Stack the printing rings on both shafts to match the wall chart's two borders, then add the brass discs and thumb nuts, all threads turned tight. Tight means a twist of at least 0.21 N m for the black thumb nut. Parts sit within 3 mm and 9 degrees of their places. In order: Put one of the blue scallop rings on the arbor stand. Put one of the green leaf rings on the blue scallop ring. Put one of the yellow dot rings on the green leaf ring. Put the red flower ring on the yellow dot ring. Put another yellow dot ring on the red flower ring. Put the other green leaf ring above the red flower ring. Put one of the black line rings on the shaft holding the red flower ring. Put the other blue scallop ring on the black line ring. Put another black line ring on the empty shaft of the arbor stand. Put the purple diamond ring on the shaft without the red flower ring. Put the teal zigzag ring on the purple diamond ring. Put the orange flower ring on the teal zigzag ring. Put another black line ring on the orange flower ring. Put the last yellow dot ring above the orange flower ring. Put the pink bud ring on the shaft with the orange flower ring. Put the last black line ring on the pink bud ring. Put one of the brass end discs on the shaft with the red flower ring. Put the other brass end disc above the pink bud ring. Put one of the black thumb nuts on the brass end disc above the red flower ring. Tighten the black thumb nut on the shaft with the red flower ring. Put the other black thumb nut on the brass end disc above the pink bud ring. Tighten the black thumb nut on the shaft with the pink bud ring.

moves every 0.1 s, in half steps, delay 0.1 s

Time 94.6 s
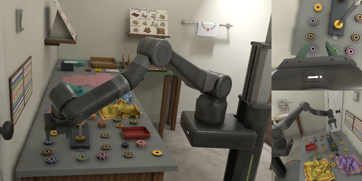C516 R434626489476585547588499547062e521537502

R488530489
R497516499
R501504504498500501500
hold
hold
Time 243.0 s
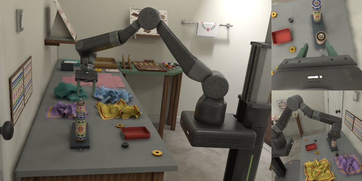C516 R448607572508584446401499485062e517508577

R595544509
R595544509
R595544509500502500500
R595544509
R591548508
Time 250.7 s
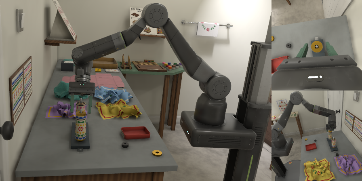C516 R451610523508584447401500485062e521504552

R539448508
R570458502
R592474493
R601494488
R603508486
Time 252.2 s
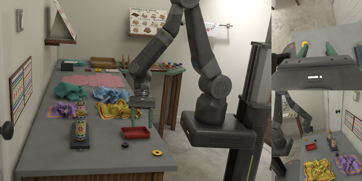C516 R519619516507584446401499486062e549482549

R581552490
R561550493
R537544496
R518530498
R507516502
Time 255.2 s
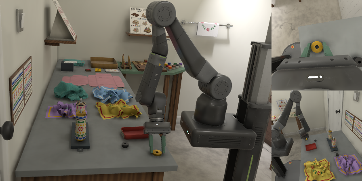C516 R535643514508584446401500486041e527500541

R440440530500512500500
R420446539500514500500
R415452542500514500500
R412456546500516500500
R412458546501516502500
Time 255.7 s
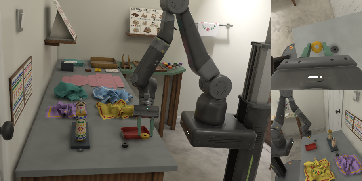C516 R519628522502584445400500496041e540488551

R411458544501516502500
R413458543500516500500
R413456543500514500500
R411456544501514502500
R411458544501516502500
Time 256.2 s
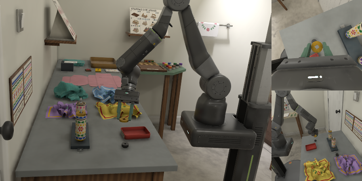C516 R494617534494584446401500511041e542485559

R413458543500516500500
R413458543500516500500
R413456543500514500500
R414458545501514502500
R412462546501514502500
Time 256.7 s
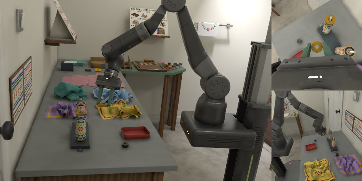C516 R469605546487584447403501525041e539487565

R409470544501516502500
R413480543500516500500
R430496536500512500500
R450508527501508502500
R475512512
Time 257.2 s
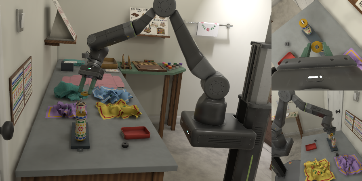C516 R445599558480584450407501537041e530494569

R494510502
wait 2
R502498499
hold
R502500499
R502510499
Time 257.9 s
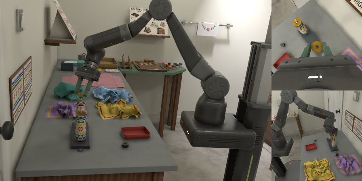C516 R442601560479584450408500539041e528496570

R504522499
R502528499
R502528499
R502526499
R502520499
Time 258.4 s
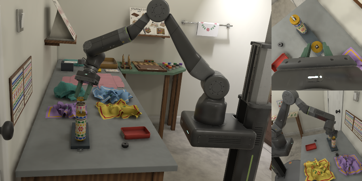C516 R442607560479584450408500539041e525499570

R502510499
hold
hold
R503498501500500500521
hold
hold
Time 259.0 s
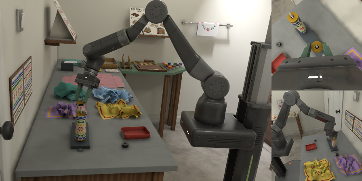C516 R442610560479584450408500539041e523500571

hold
hold
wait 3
R505478503
R512456505500498500497
R528448497506486498500
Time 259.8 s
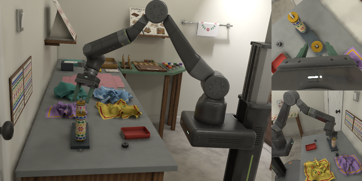C516 R442609560479584450408500539062e524499571

R544456486511472496500
R556474471517460494500
R566492464520450496500
R567504461520444498500
R565512462521444500497
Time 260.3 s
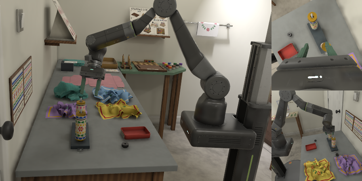C516 R454600555495590456401500511059e532492565

R564520462520446502500
R565526462518444505500
R567536459516444505500
R567542459515444508497
R563546462513444508500
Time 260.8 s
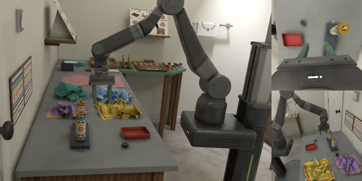C516 R472607545511596476409500458056e536489554

R560546464513444508500
R557546462512444511500
R557544462511444513500
R555546463509444514500
R555548463507446515497
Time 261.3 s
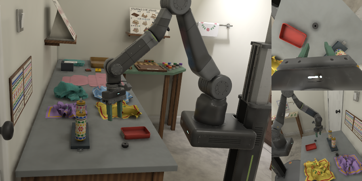C516 R488620534509599494444500417053e540489542

R548550467504456513500
R540548474503466510500
R526540483502482506500
R516528491
R507512496498500501500
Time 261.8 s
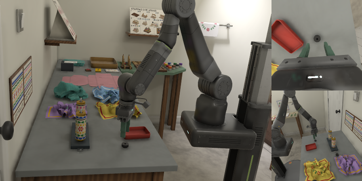C516 R499633526500600500478500403050e541492531

hold
hold
hold
R503500501
R503508501
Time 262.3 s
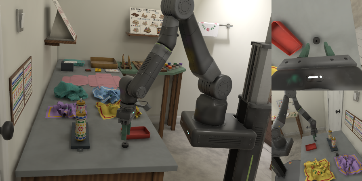C516 R500635525500600500478500403050e540493530

R503524501500504500500
R501536502
R501540502500504500500
R503536501
R503528501
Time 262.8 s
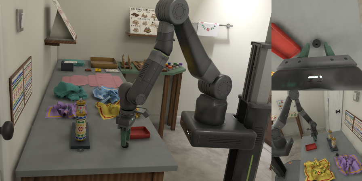C516 R500643525500600500475500403050e536498527

R503516501
hold
hold
R500498500
hold
R501498502500500500470
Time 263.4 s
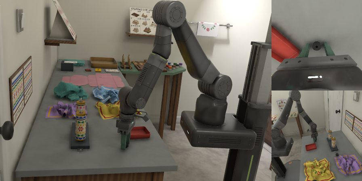C516 R500646525500600500475500403050e533501526

hold
hold
hold
hold
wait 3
R500476500
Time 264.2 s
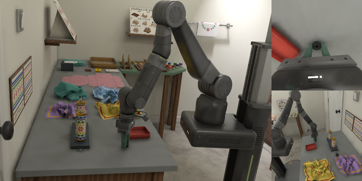C516 R500646525500600500475500403030e533501526

R496452499500496500500
R484436501500482500500
R469432502500464500500
R456432502500450500500
R448436500500444500500
